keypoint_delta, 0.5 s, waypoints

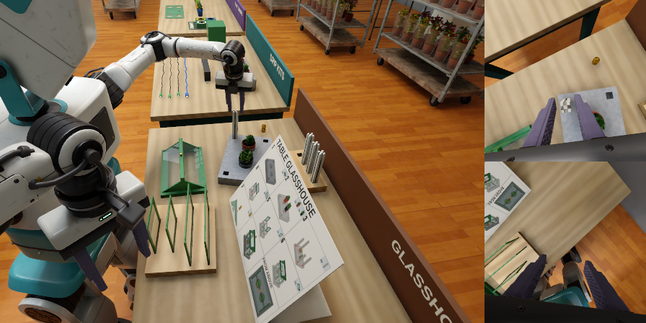R -189 466 260, 0 100 0, -67 0 -74, 72. L -6 596 998, 5 95 29, 99 -1 -14, 35. Base. Camera 768, 2 66 75, 100 -3 0

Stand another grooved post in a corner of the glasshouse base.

R500500500 L559474456519500475518499512
